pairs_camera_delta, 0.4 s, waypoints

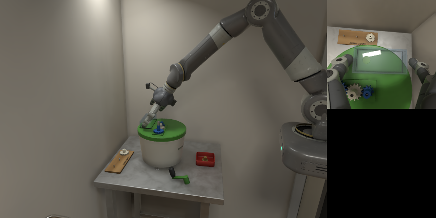R -70 40 1144, -52 74 42, 20 -37 91, 128, tips 0 -77 176, 30 125 157, 0 75 178, -30 125 157. Camera 612, 0 -95 -32

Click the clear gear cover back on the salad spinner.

position x=+0 y=+4 z=+2 rotation rx=+0.0 ry=+0.0 rz=+0.1 grip=-12 thumb thumb_x=+0 thumb_y=+2 thumb_z=+0 index index_x=+0 index_y=+0 index_z=+0 middle middle_x=+0 middle_y=-7 middle_z=+0 ring ring_x=+0 ring_y=+0 ring_z=+0
